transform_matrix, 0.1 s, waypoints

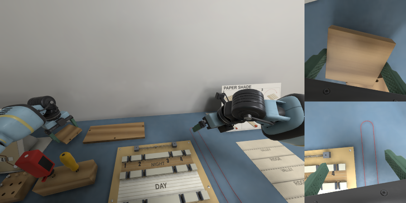R 449 -290 184, 42 5 -91, 14 -99 0, 110. L 592 448 55, -4 -11 -99, 90 -43 1, 99. Base. Camera 159 -8 546, 82 -8 -57, -10 -99 0
right matrix: 0.898 0.136 0.418 0.449 0.124 -0.991 0.054 -0.290 0.422 0.003 -0.907 0.184; gripper: 0.110
left matrix: 0.429 0.902 -0.043 0.592 0.896 -0.431 -0.112 0.448 -0.119 0.009 -0.993 0.055; gripper: 0.099
base: 0.000 0.000 0.000

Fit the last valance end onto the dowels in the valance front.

right matrix: 0.898 0.136 0.418 0.449 0.124 -0.991 0.055 -0.289 0.422 0.003 -0.907 0.183
left matrix: 0.427 0.902 -0.059 0.601 0.894 -0.431 -0.122 0.440 -0.136 0.000 -0.991 0.081; gripper: 0.085
